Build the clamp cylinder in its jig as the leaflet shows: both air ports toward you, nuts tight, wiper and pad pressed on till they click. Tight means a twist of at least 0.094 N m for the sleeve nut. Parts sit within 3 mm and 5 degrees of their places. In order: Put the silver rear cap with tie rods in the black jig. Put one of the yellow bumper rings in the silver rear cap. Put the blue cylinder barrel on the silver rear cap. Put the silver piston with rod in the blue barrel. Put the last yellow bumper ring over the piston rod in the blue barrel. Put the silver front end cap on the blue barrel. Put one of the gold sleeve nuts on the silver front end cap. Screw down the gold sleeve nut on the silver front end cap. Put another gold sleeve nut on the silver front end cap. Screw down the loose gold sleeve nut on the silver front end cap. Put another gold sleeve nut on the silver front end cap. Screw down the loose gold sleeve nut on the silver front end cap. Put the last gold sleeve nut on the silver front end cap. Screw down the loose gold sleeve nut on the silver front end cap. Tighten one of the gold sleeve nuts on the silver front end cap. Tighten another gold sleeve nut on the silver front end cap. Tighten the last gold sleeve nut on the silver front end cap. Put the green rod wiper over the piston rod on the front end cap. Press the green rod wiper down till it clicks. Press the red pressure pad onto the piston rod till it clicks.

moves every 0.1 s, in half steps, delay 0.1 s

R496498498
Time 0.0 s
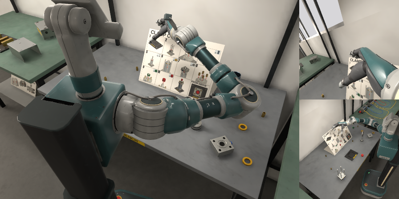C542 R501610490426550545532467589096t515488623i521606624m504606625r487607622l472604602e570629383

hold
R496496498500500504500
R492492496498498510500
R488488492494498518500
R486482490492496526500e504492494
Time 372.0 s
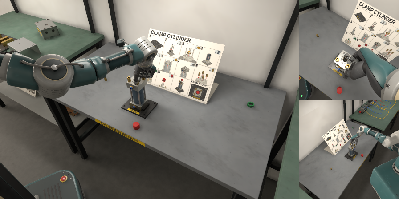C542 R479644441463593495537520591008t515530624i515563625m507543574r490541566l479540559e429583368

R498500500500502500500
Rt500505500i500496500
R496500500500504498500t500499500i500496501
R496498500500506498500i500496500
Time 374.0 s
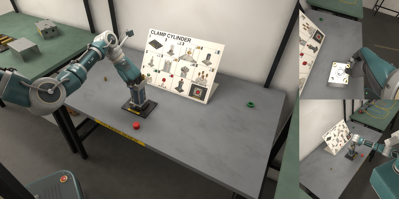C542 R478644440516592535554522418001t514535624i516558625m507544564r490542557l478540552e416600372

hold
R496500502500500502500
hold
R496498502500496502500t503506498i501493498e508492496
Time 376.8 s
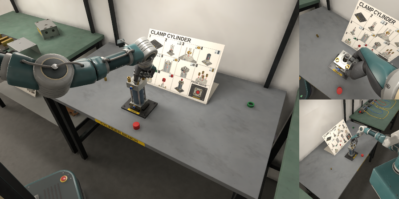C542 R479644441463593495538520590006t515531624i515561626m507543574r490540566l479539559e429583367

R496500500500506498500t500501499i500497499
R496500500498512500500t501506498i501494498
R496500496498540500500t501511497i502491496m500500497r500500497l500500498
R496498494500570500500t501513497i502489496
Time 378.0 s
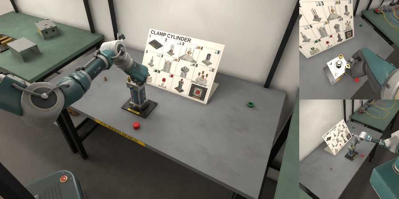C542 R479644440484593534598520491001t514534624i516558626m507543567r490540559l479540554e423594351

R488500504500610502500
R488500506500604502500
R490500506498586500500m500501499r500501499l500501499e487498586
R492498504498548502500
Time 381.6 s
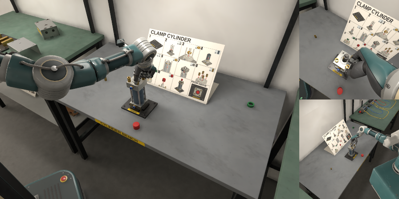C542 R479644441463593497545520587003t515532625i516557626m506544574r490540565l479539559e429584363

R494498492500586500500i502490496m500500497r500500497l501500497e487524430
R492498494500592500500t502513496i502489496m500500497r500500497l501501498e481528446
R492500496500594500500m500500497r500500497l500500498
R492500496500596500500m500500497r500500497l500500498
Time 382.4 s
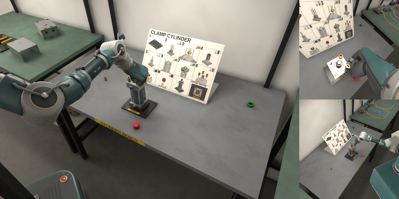C542 R479644440487592536596521481002t514534624i516558626m506544566r490541558l479540553e422595354

R488500504500610500500m500500497r499501499e485516586
R488498504500604502500e484508594
R490498506498584502500
R492500504498548502500t504512497m500501499r500501499l500501499
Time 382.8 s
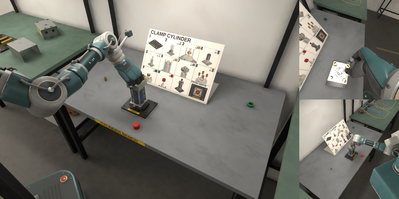C542 R478644440511592538565522427002t514534624i516558626m507544563r490542557l478541552e419598366

hold
hold
hold
hold
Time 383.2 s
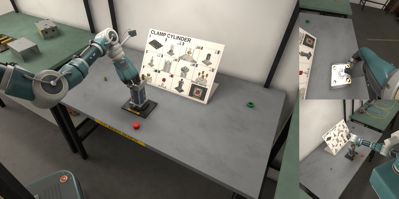C542 R478645440518592534548522415002t515534625i516558626m507545563r490542556l478542551e418598372

hold
R498500504500486500500t502507498i501492498
R500500502500470500500t500501500i500499500
R500500500500446500500t500499500i500500499
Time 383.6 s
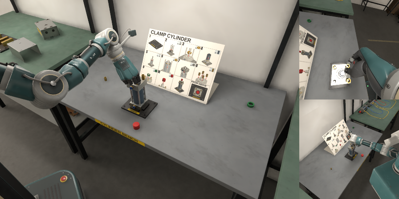C542 R478645440515592535555521420003t515535625i516559626m507545563r490542556l478542551e418598370

R502500500500426500500t500498500i500501499
R504500500500408500500t500497500i500501500e519484422
R504498500500398500500t500497500i500501500
R504498502500392500500t500497500i499503500m500499503r500499502l500499502
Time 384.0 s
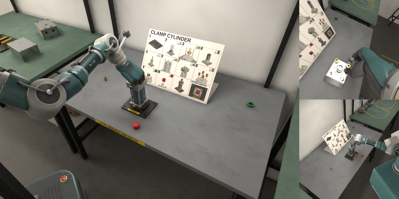C542 R479645440493593537591521464007t515531625i516562626m507545563r490542556l478542551e422595356

R504498504502392500500m500499504r500499504l500499503
R506496504502398500500i499501500m500499508l501498506e524462474
R506496504502404500500r500499506l500499504
R504496504500408500500l500500503
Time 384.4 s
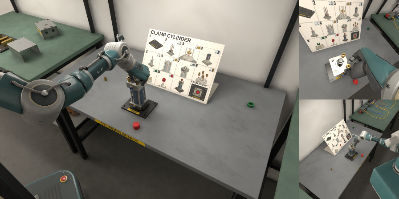C542 R479645441473593526594521525009t515530625i515564626m507544569r490541560l478540556e425591350

R502498506500410500500m500500502r500499505l500500502
R500496508500410500500m500500502r500500502
R498496508502408500500m500500502r500500502
R496496508502420500500m499500502l501500501
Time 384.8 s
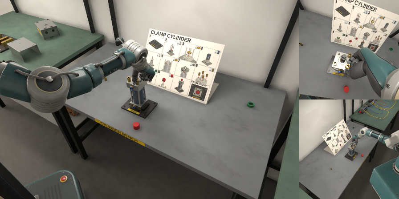C542 R479645441462593502555521581009t515530625i515564626m507544573r490540565l478540558e429584361

R494496504502452498500
Rm500500501
R496498496l500499501
hold
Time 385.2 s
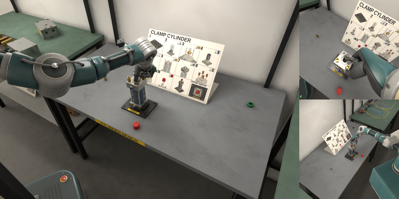C542 R479644441463593495537519591009t514529625i515564626m506543574r490540566l479539559e429582367

Rt501503500i501496500
R496498502498502500500t501506500i501493500
R496500500t500506500i501493500
R498498498500504500500t500501500i501493500
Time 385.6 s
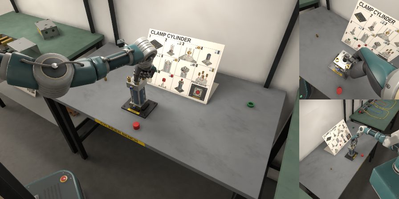C542 R479644441463593495538520590004t515532625i516559626m507543574r490540566l479539560e429582367

Rt500504499i500495499
R496500500500506500500t501509497i501492496m500500499r500500498l500500499
R496500498500510500500t501513496i502488495m500500497r500500497l501500497
R496500496500534500500t501514495i502488495r500500497e501506462
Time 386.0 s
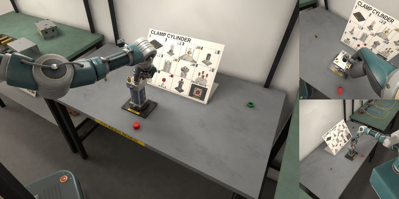C542 R479645441463593497542520589002t515533625i516557626m507544573r490540565l479539558e429583365

R496498494500564500500t502513496m500500497r500500497l501501497
R494498492500584500500m500500497r500500497l501501497e491522430
R494498494500590500500m500500497r500500497e485526444
R492500494500594500500m500500497r500500497l500500498
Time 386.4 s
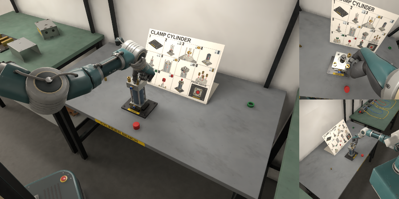C542 R479644440465593515580520557001t515534624i516558626m507544569r490540561l479540555e428586352

R492500496500596500500
R490500496500598500500m500500497r500501497l500500498
R490500498500604500500
R488500500500608500500m500500497l500501498
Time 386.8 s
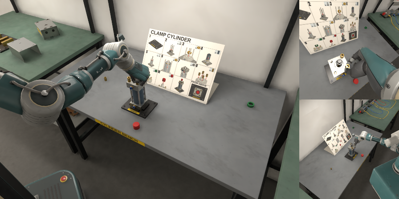C542 R479644440483592534598520494002t515534624i516558626m507544566r490541558l479540552e424592350

R488500500500612502500i502487496r499501499e483524568
R488500502500610502500e485518584
R488498504498606502500m500501498r500501499l500501499e484510596
R490500506498590502500e484506592
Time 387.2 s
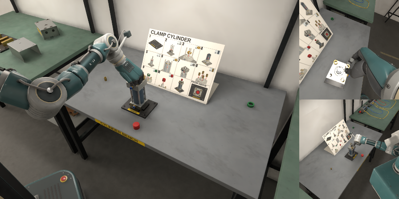C542 R479645440507592539573522436002t514534624i516557626m507544564r490542557l478541551e421596360

R492500504498556502500e491498562
Rr499501499
hold
hold
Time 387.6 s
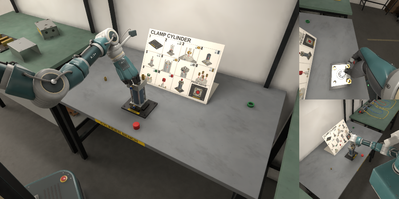C542 R478645440518592534548522415002t514534624i516557626m507545562r490543556l478542550e419596371

R496500502500500500500
Rt503511497
R496500502500492500500t502505499i501494498
R496500502500478500500t500499500i500501500
R498500502500456500500
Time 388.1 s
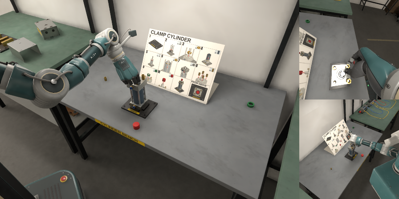C542 R478645440517592534551521417003t514534625i516558626m507545562r489543556l478542550e419597370

R502500500500434500500t500498500i500501500
R504498500500414500500t500497500i500501500
R506498500500402500500t500496500i500502499e521478424
R504498502500394500500i499504499m500500502r500499502l500499501
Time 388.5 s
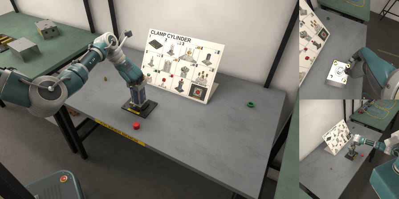C542 R479645440499593538584521450007t514531624i515562627m507545562r489543556l478542550e422595357

R506496502500392500500t500499500i499504499m500499507r500498506l501498505
R504496504502396500500t501500500i500502500m500499505r500499504l500499504
R504496504502402500500i500499500m499499507r500499507l501499506e524460486
R504496506500406500500m499500505
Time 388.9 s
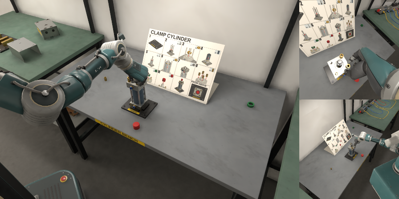C542 R479645440477593530597521511010t514529624i515566626m507544568r490541560l478540554e425591350

R504496504500408500500m500500505r500500504l501499504
R500498508502410500500r500500502l500500502
R500496508502410500500m500500502
R498496508500412500500
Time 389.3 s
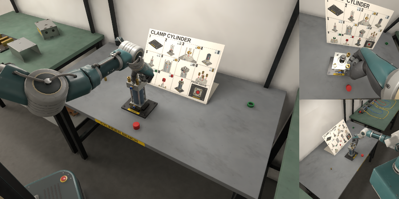C542 R479645441463593508566520572009t515529624i515564626m507543574r490540566l479539559e429584358

R496496506500438498500
hold
hold
R496498496500500500500
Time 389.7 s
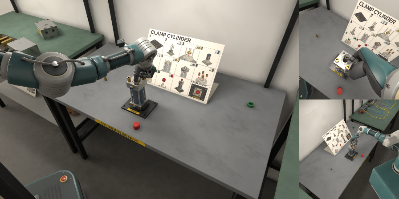C542 R479645442463593495538520591009t515529624i515564626m506543574r490540566l478539560e430581367

hold
R496498502
Rt500505500i500494500
R496498500500502500500
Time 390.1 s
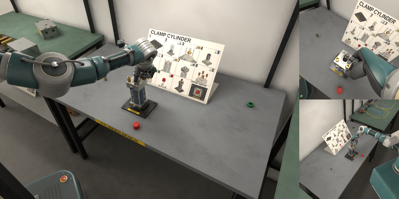C542 R479645441463593495537520591009t515530624i515564626m506543574r490540566l478539560e430581367

R498498500t500505500i501494500
R498498500500504500500t500500499i501494500
R498498500500504498500t501504499i501495499
R496500500500508498500t501509497i501492496m500500497r500500498l501500498
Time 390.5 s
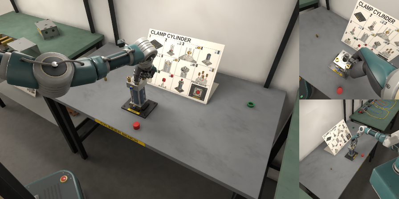C542 R479644441463593496539520590004t515532625i516558627m506543574r490540566l478539560e430582366

R496500498500524500500t501514496i501489495r500500497
R496498494500552500500i502490496m500500497l501500497
R494498494500576500500m500500497r500500497
R492498494500588500500m500500497r500500497l501500497e481532440
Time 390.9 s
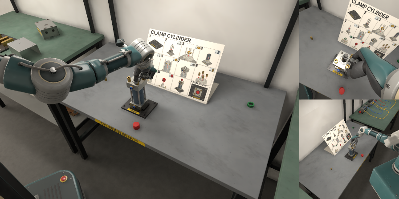C542 R479645441463593502554520582002t514533624i516557625m506544571r490540563l479539557e429583360

R492498494500594500500t502511497m500500497r500500497e477536460
R492500496500596500500
R492500498500596500500t503510497m500500497r500501497l500500498
R490500498500600500500
